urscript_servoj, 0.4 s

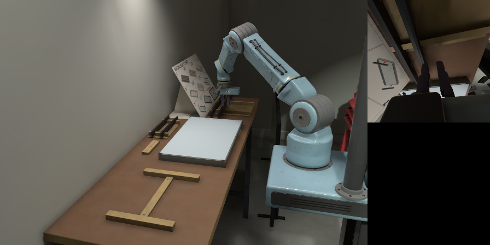R joints 36 52 -25 80 6 62 6, 453 -465 67, -1 -1 -100, -100 -2 1, 15. Torso joints 528. Base. Camera 135 1144 583, 30 -89 -35, -95 -31 -3
servoj([0.6232, 0.9034, -0.4288, 1.3937, 0.1089, 1.0897, 0.1068])
rq_move(202)
set_torso([0.528])
set_base([0.000, 0.000, 0.0000])

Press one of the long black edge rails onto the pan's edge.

servoj([0.7480, 1.0855, -0.4230, 1.0017, 0.0298, 1.3257, 0.0542])
rq_move(200)
